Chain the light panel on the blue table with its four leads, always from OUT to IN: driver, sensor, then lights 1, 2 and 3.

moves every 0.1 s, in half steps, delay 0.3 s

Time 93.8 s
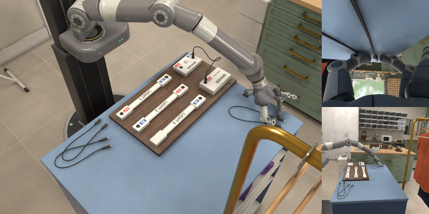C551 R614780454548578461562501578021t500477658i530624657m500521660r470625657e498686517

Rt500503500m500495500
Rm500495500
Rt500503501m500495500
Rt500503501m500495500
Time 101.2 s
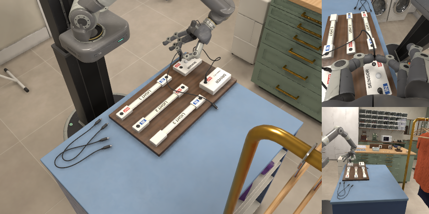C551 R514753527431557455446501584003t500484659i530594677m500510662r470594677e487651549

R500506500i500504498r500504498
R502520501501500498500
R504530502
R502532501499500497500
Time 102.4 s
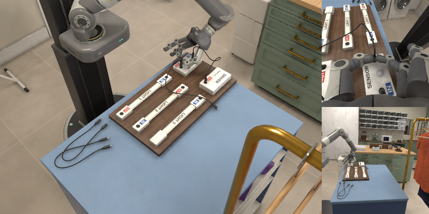C551 R515763528432558456447502584003t500484659i530595676m500510662r470594676e490655548

R498506499t500520486m500469477
R498508499t500522485m500467474
R498510499t500523483m500466472
R498512499
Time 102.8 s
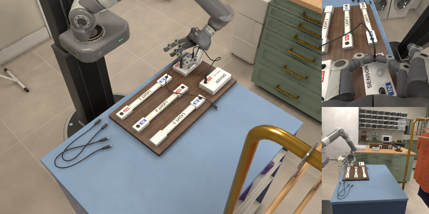C551 R515764528432558456446502584003t500484659i530595676m500510662r470594677e491656548

R498514499
R498514499
R498510499t500523484m500465471
R500512500
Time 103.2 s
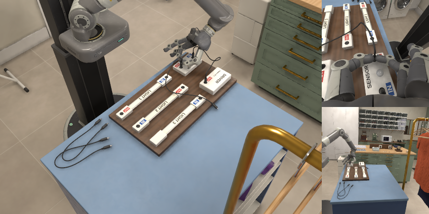C551 R515764528432558456447502584003t500484659i530595676m500511662r470594677e491656548

R500516500
R498518499
R496512498
hold
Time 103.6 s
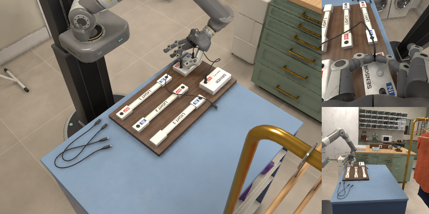C551 R515765528432559456447502584003t500484659i530595677m500510662r470594677e491657548

hold
hold
R498502499m500465472r500501500
R500498500t500517488i500506497m500474480r500507497
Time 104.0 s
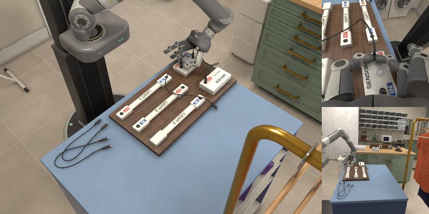C551 R515767528432559455446502584003t500484660i530595677m500510662r470594677e492658548

R500496500t500504495i500517491m500494492r500518490
Rt500493499i500527482m500511497r500520488
R500494500t500490500i500521485m500514498r500524483
R499494502t500489501m500515501r500519484
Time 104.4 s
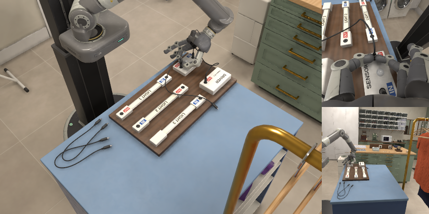C551 R515767528432558456446502584003t500484660i530596676m500510662r470596676e492658548

R500496500t500494499i500507494m500508501r500515486
R498496499t500498499i500504497m500502501r500504496
R495498496r500499501
R492500494r500497503
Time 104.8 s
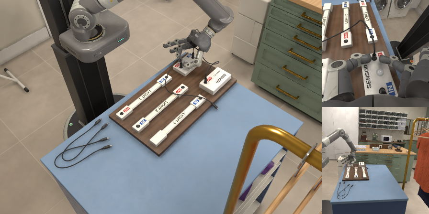C551 R515766528432558456446502584022t500476659i530621660m500522659r470622659e491657548

R489500491
R489500491
hold
hold
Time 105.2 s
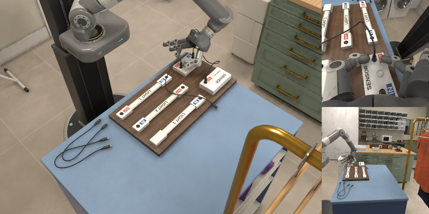C551 R514766527432558456446502584027t500474658i530625656m500524660r470626655e491656548

Rt500504500m500496500
Rt500505500m500495500
Rm500495500
Rt500504500m500495500
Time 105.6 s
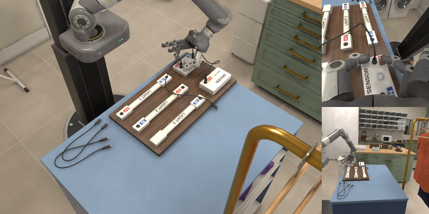C551 R513765526432559456446502584027t500474658i530625657m500524660r470624657e490656547

Rt500503500m500495500
Rt500503500m500495500
Rt500504500m500495500
Rt500504500m500495500
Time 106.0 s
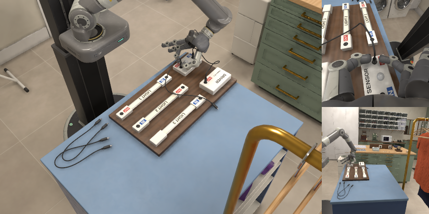C551 R513765526432558456446502584017t500478658i530625657m500518660r470624657e490656547

Rt500504500m500495500
Rt500500499m500499499
Rt500508495i500497502m500486492r500497503
Rt500516490i500494505m500475483r500495505
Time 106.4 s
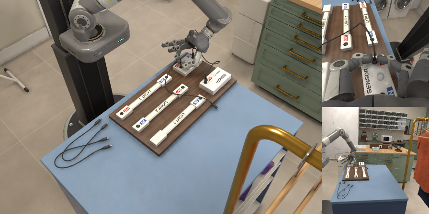C551 R513766526432558456446502584008t500482658i530625657m500513660r470624657e490656547

Rt500521486i500493506m500468476r500493506
Ri500492506r500492506
Rt500520487i500492506r500492506
Ri500492506r500492506
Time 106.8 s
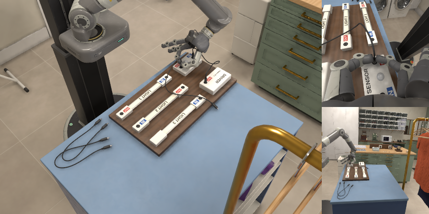C551 R513765526432558456446502584002t500484657i530622659m500510659r470622659e490656547

Ri500492505r500492505
R502504501i500492505m500470477r500492505
Ri500492505r500492505
R502504501i500492505r500492505
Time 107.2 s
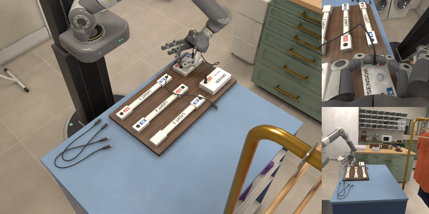C551 R513765526432558456447502585000t500486657i530614666m500509659r470614665e490655547

Ri500493504r500492504
hold
hold
Ri500498501r500496501
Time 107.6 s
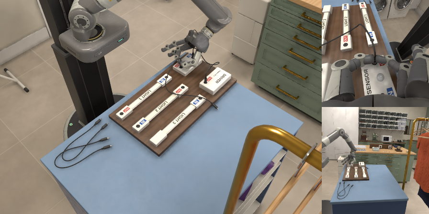C551 R513765526432558456447502585000t500486657i530603673m500509659r470603672e490655547

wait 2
R502506501
R502508501
R502512501
R502514501
R502516501
R502520501
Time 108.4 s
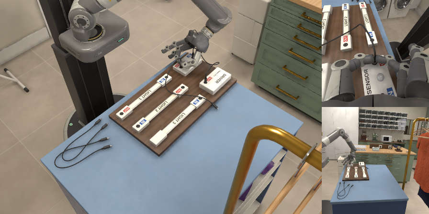C551 R513765526432558456447502585000t500486656i530598675m500509659r470594676e490655547

hold
hold
R502510501500500500500t500518489m500470479r500501500
R500500500t500512493i500506496m500479486r500508497
Rt500500498i500518488m500497496r500519490
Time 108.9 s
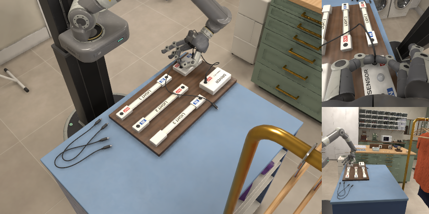C551 R513765526432559456447502585000t500486656i530598675m500509658r470594676e490655547

R500500500t500492502i500520487m500510501r500522486
Rt500490502i500519487m500513501r500519487
Rt500491502i500513490m500513502r500516487
Rt500495500i500507494m500506501r500513489
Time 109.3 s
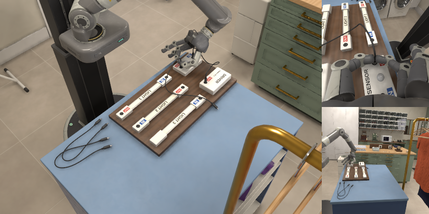C551 R513765526432559456447502585001t500485657i530604672m500509659r470602673e490655547

R500498500t500499500r500510491
R503494503m500499500
R508490506
R517476512r500496504
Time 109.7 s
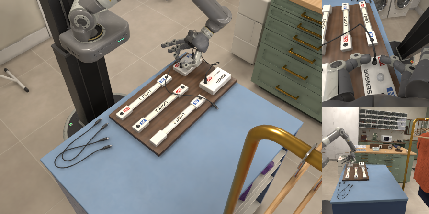C551 R513765526432559456447502585022t500476658i530623658m500522660r470625657e490655547

R522460514r500495505
R522440514r500495505
R521424511501502498500t500497500m500503500
R516416503505504493500
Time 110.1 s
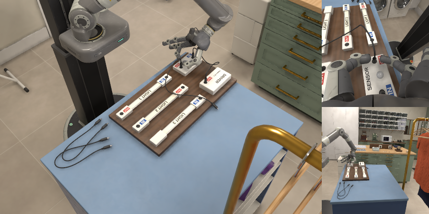C551 R515762527432559456447502585021t500477658i530624657m500521660r470630652e489654548

R512416492508506486500t500497500
R510430482515510476500
R510444476519514465500m500501500
R513458471523516457500
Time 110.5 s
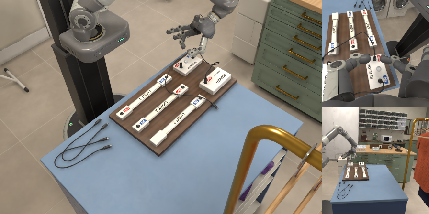C551 R519746530434562458448502585025t500475658i530624657m500523660r470625657e484647550

R515466470524518454500
R516470468522520453500
R517476466518522453500
R521486461513530460500
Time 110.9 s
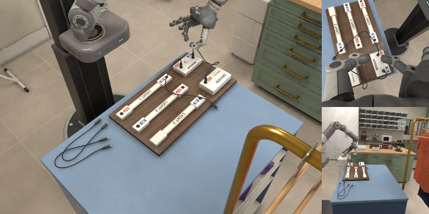C551 R523734525448582474457502590028t500474658i530624657m500524660r470625657e470633542

R527496457510538467500
R534510451506544476500
R536518448503550484500
R537524444499554487500
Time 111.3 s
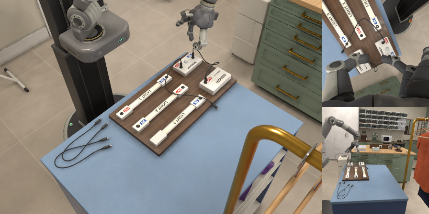C551 R526729519473596491471501596028t500473658i530624657m500525660r470625657e454624535

R539524445498556488500
R537526444498556488500e525518487
R537526444497556488500
R538524447494556489500
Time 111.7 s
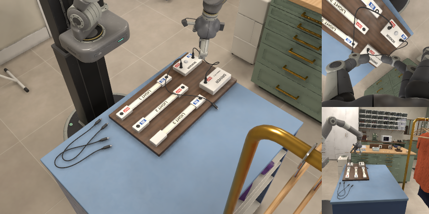C551 R534731509488599501507500600028t500473658i530624657m500525660r470625657e455625530

R538524447493556491500
R538528447491554490500
R539532449490554489500
R539540449484552487500
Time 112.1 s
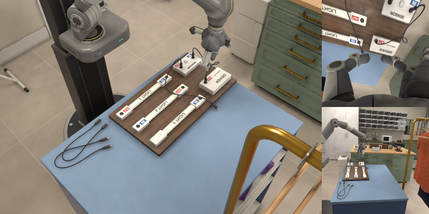C551 R543737496497600502549499587028t500473658i530624657m500525660r470625657e461630527

R539550449479546482500
R535562454473540482500
R531570459470534483500
R526568470476526485500
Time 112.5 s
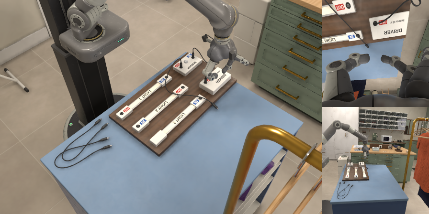C551 R554744483506600493584499555028t500473658i530624657m500525660r470625657e468635526

R518558479481518489500
R509540489487508494500
R503524497
R498512499
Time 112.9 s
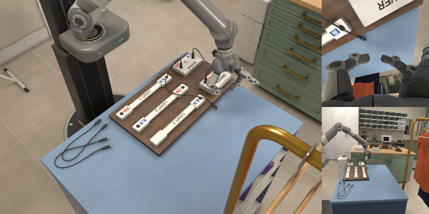C551 R561758473513595473595495530028t500473658i530624657m500525660r470625657e477642531

R500504500498500499500
hold
hold
R496496500503496503500t500501500
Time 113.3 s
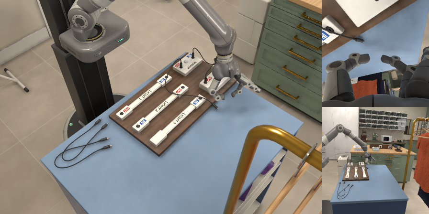C551 R562764471514594468596494527028t500473658i530624657m500525660r470625657e480645534

R491490501509492504500t500503499i500499501m500496499r500499501
R487482499518486508500t500501500i500501500m500498500r500499500
R482476497525480513500t500503499i500498502m500495498r500499501
R473472497532472516500t500500501i500501500m500500501r500501499
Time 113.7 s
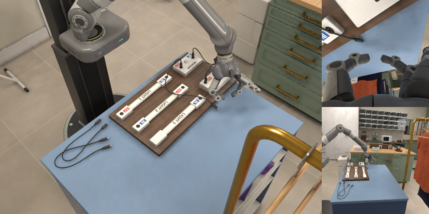C551 R562764472514594468596495528028t500473658i530624657m500525660r470625657e480645533

R465474500537468520500m500501501r500504496
R463482499536470522500t500499500r500502498
R467494501532474522500r500502498
R473502502524480519500r500503497
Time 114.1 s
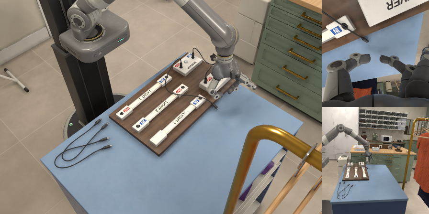C551 R559760472510598483592497539022t500475657i530624657m500521659r470622660e475643522

R480508502515486515500
R488514502509492508500
R496514500
R498508499
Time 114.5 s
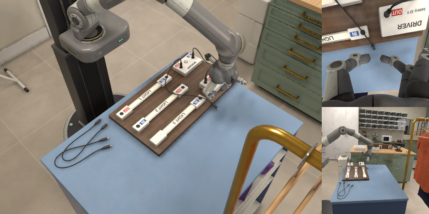C551 R550757472494599509581500559024t500475658i530624658m500523660r470622659e476649511

hold
hold
R498508499t500501500
R497520501
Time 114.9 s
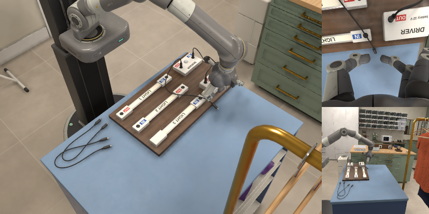C551 R549760473490599513579500562025t500475658i530624658m500523660r470622659e477653509

R495536502501498498500e506506502
R493548501499496497500
R496550500499496497500
R498546499
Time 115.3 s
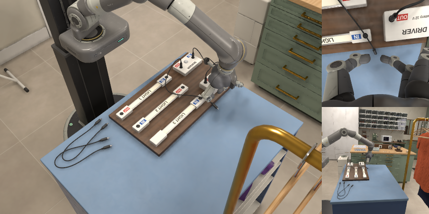C551 R549763473490599513579500562024t500475658i530624658m500523660r470622659e477653509

R500538500
R502530501
R503520499
R501512498
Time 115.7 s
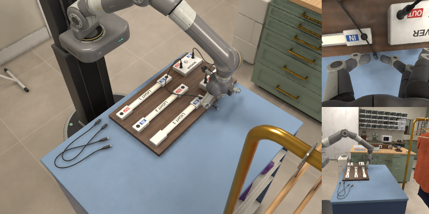C551 R548772473491599512577499563024t500476657i530624658m500523660r470622659e479656508

hold
Rt500499501
Rt500503501i500501499m500496500r500503498
R500504500t500504501m500495500
